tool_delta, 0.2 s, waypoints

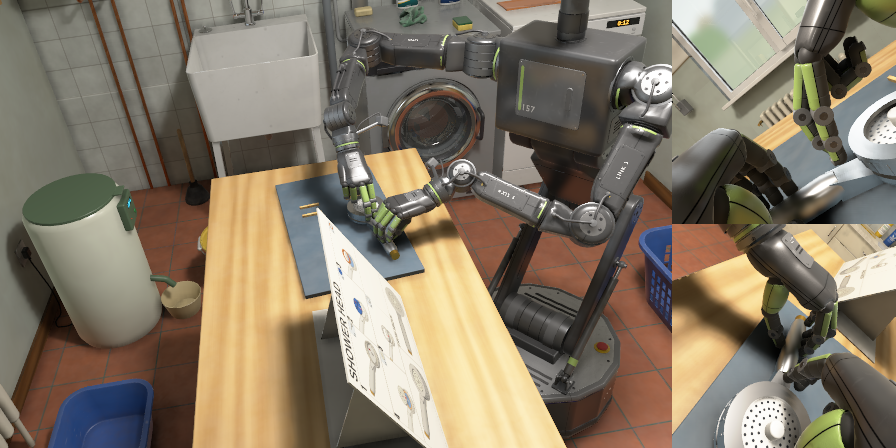R -14 853 1260, 1 100 0, 24 0 -97, 96, tips 15 -12 123, 23 106 124, 7 107 125, -10 40 66, -21 39 59. L 30 868 1144, -47 87 -14, 83 49 26, 19, tips 15 -28 124, 21 -62 126, 3 -62 125, -12 -61 122, -27 -58 110. Base. Camera 1766, -6 58 81, 100 10 0

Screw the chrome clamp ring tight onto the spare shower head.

R500501500499500464500t500500500m500500500r500500500l500500499 L499502503500500500485t502474491i500517493m501510496r500503499l500500500
